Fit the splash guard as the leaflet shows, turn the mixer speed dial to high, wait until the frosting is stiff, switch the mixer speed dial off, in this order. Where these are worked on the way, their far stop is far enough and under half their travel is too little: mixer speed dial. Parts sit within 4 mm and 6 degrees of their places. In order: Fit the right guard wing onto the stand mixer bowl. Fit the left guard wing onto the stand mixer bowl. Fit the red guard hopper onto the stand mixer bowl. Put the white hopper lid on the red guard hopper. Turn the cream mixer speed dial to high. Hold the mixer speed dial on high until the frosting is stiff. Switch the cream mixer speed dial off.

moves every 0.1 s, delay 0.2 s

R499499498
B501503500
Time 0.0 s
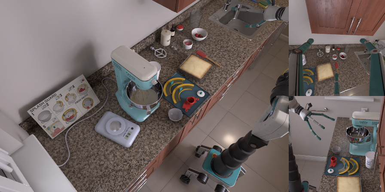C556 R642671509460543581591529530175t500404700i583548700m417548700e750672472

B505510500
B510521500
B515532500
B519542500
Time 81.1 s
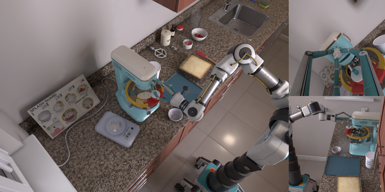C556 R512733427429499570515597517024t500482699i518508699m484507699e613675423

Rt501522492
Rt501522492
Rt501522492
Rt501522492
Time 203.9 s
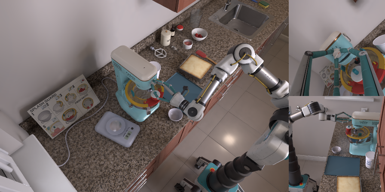C556 R512733427429499570515598516024t500482699i518507699m484507699e613675423

Rt501522492
Rt501522492
Rt501522492
Rt501522492
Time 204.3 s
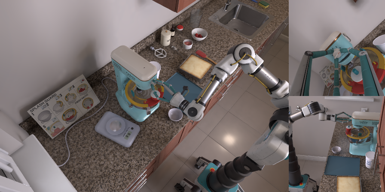C556 R512733427429499570515598516024t500482699i518507699m484507699e613675423

Rt501522492
Rt501522492
Rt501522492
Rt501522492
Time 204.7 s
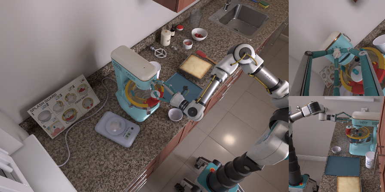C556 R512733427429499570515598516024t500482699i518507699m484507699e613675423

Rt501522492
Rt501522492
Rt501522492
Rt501522492
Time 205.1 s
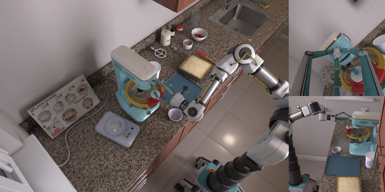C556 R512733427429499570515598516024t500482699i518507699m484507699e613675423

Rt501522492
Rt501522492
Rt501522492
Rt501522492
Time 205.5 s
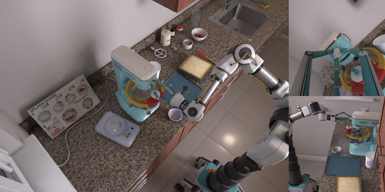C556 R512733427429499570515598516024t500482699i518507699m484507699e613675423

Rt501522492
Rt501522492
Rt501522492
Rt501522492
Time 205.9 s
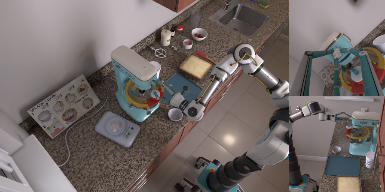C556 R512733427429499570515598516024t500482699i518507699m484507699e613675423

Rt501522492
Rt501522492
Rt501522492
Rt501522492
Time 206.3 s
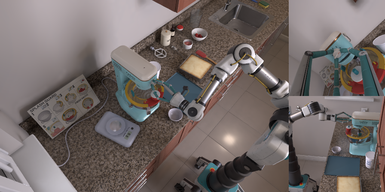C556 R512733427429499570515598516024t500482699i518507699m484507699e613675423

Rt501522492
Rt501522492
Rt501522492
Rt501522492
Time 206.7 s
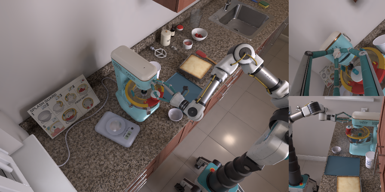C556 R512733427429499570515598516024t500482699i518507699m484507699e613675423

Rt501522492
Rt501522492
Rt501522492
Rt501522492
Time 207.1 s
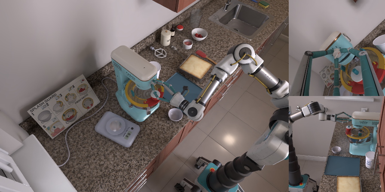C556 R512733427429499570515598516024t500482699i518507699m484507699e613675423

Rt501522492
Rt501522492
Rt501522492
Rt501522492
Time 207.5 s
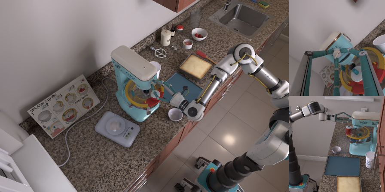C556 R512733427429499570515598516024t500482699i518507699m484507699e613675423

Rt501522492
Rt501522492
Rt501522492
Rt501522492
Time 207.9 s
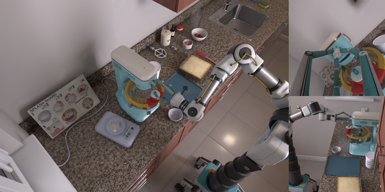C556 R512733427429499570515598516024t500482699i518507699m484507699e613675423

Rt501522492
Rt501522492
Rt501522492
Rt501522492
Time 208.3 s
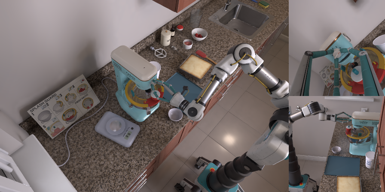C556 R512733427429499570515598516024t500482699i518507699m484507699e613675423

Rt501522492
Rt501522492
Rt501522492
Rt501522492
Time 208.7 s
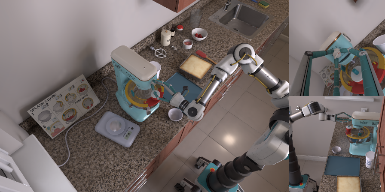C556 R512733427429499570515598516024t500482699i518507699m484507699e613675423

Rt501522492
Rt501522492
Rt501522492
Rt501522492
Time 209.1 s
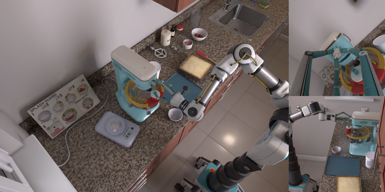C556 R512733427429499570515598516024t500482699i518507699m484507699e613675423

Rt501522492
Rt501522492
Rt501522492
Rt501522492
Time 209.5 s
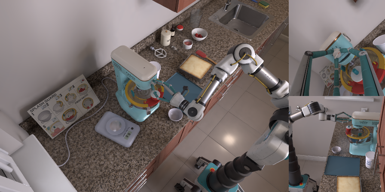C556 R512733427429499570515598516024t500482699i518507699m484507699e613675423

Rt501522492
Rt501522492
Rt501522492
Rt501522492
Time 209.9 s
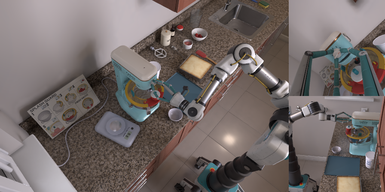C556 R512733427429499570515598516024t500482699i518507699m484507699e613675423

Rt501522492
Rt501522492
Rt501522492
Rt501522492
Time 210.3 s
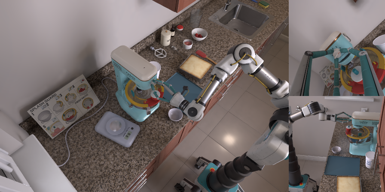C556 R512733427429499570515598516024t500482699i518507699m484507699e613675423

Rt501522492
Rt501522492
Rt501522492
Rt501522492
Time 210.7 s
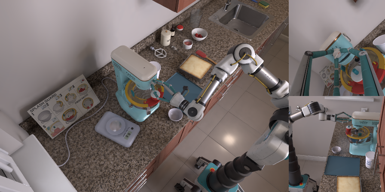C556 R512733427429499570515598516024t500482699i518507699m484507699e613675423

Rt501522492
Rt501522492
Rt501522492
Rt501522492
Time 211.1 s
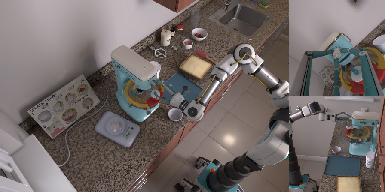C556 R512733427429499570515598516024t500482699i518507699m484507699e613675423

Rt501522492
Rt501522492
Rt501522492
Rt501522492
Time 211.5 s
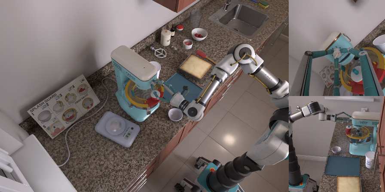C556 R512733427429499570515598516024t500482699i518507699m484507699e613675423

Rt501522492
Rt501522492
Rt501522492
Rt501522492
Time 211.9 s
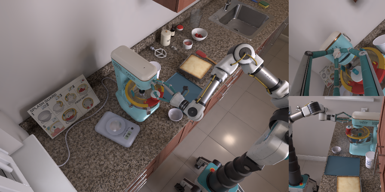C556 R512733427429499570515598516024t500482699i518507699m484507699e613675423

Rt501522492
Rt501522492
Rt501522492
Rt501522492
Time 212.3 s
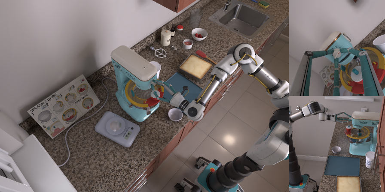C556 R512733427429499570515598516024t500482699i518507699m484507699e613675423

Rt501522492
Rt501522492
Rt501522492
Rt501522492
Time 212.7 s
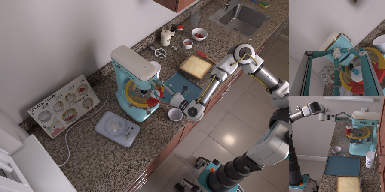C556 R512733427429499570515598516024t500482699i518507699m484507699e613675423

Rt501522492
Rt501522492
Rt501522492
Rt501522492
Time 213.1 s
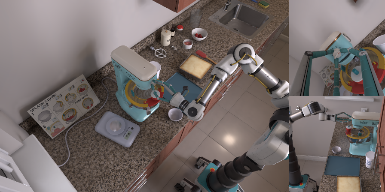C556 R512733427429499570515598516024t500482699i518507699m484507699e613675423

Rt501522492
Rt501522492
Rt501522492
Rt501522492
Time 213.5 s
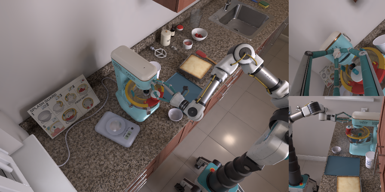C556 R512733427429499570515598516024t500482699i518507699m484507699e613675423

Rt501522492
Rt501522492
Rt501522492
Rt501522492
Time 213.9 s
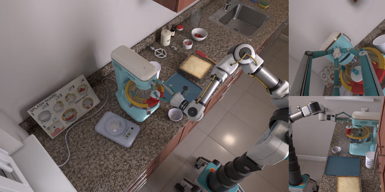C556 R512733427429499570515598516024t500482699i518507699m484507699e613675423

Rt501522492
Rt501522492
Rt501522492
Rt501522492
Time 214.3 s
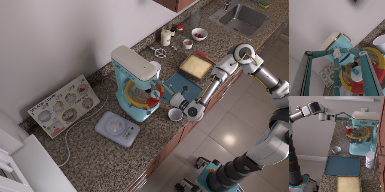C556 R512733427429499570515598516024t500482699i518507699m484507699e613675423

Rt501522492
Rt501522492
Rt501522492
Rt501522492
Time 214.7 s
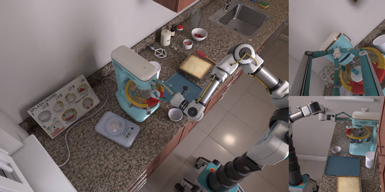C556 R512733427429499570515598516024t500482699i518507699m484507699e613675423

Rt501522492
Rt501522492
Rt501522492
Rt501522492
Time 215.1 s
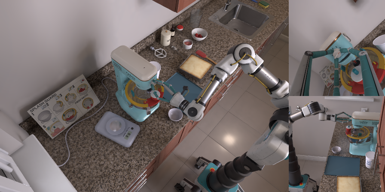C556 R512733427429499570515598516024t500482699i518507699m484507699e613675423

Rt501522492
Rt501522492
Rt501522492
Rt501522492
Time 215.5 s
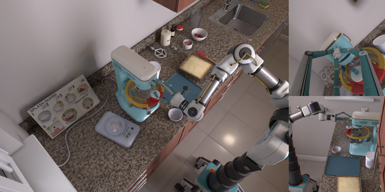C556 R512733427429499570515598516024t500482699i518507699m484507699e613675423

Rt501522492
Rt501522492
Rt501522492
Rt501522492
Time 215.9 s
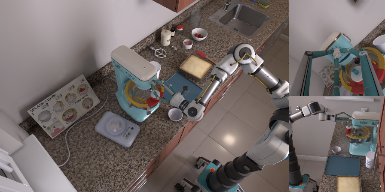C556 R512733427429499570515598516024t500482699i518507699m484507699e613675423

Rt501522492
Rt501522492
Rt501522492
Rt501522492
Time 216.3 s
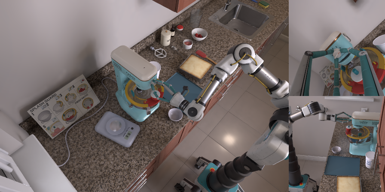C556 R512733427429499570515598516024t500482699i518507699m484507699e613675423

Rt501522492
Rt501522492
Rt501522492
Rt501522492
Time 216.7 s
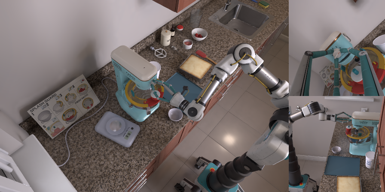C556 R512733427429499570515598516024t500482699i518507699m484507699e613675423

Rt501522492
Rt501522492
Rt501522492
Rt501522492
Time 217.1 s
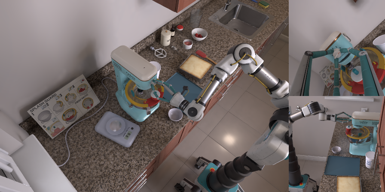C556 R512733427429499570515598516024t500482699i518507699m484507699e613675423

Rt501522492
Rt501522492
Rt501522492
Rt501522492
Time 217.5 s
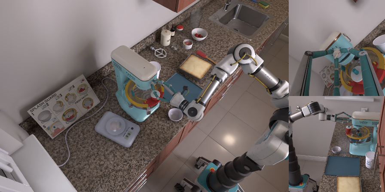C556 R512733427429499570515598516024t500482699i518507699m484507699e613675423

Rt501522492
Rt501522492
Rt501522492
Rt501522492
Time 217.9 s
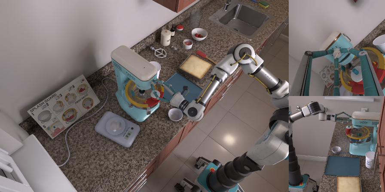C556 R512733427429499570515598516024t500482699i518507699m484507699e613675423

Rt501522492
Rt501522492
Rt501522492
Rt501522492
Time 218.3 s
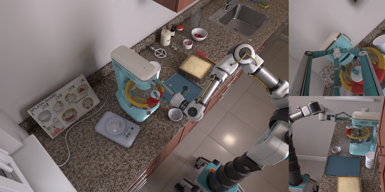C556 R512733427429499570515598516024t500482699i518507699m484507699e613675423

Rt501522492
Rt501522492
Rt501522492
Rt501522492
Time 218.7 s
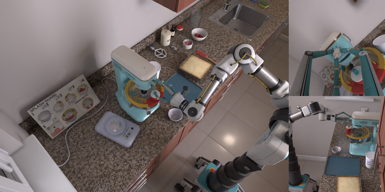C556 R512733427429499570515598516024t500482699i518507699m484507699e613675423

Rt501522492
Rt501522492
Rt501522492
Rt501522492
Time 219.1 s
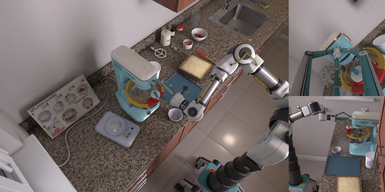C556 R512733427429499570515598516024t500482699i518507699m484507699e613675423

Rt501522492
Rt501522492
Rt501522492
Rt501522492
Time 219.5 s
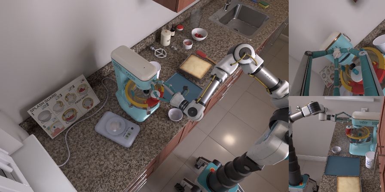C556 R512733427429499570515598516024t500482699i518507699m484507699e613675423

Rt501522492
Rt501522492
Rt501522492
Rt501522492
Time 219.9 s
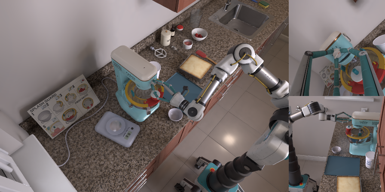C556 R512733427429499570515598516024t500482699i518507699m484507699e613675423

Rt501522492
Rt501522492
Rt501522492
Rt501522492
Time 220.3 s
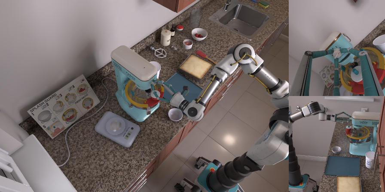C556 R512733427429499570515598516024t500482699i518507699m484507699e613675423

Rt501522492
Rt501522492
Rt501522492
Rt501522492
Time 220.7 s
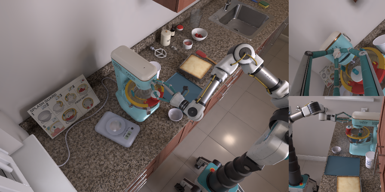C556 R512733427429499570515598516024t500482699i518507699m484507699e613675423

Rt501522492
Rt501522492
Rt501522492
Rt501522492
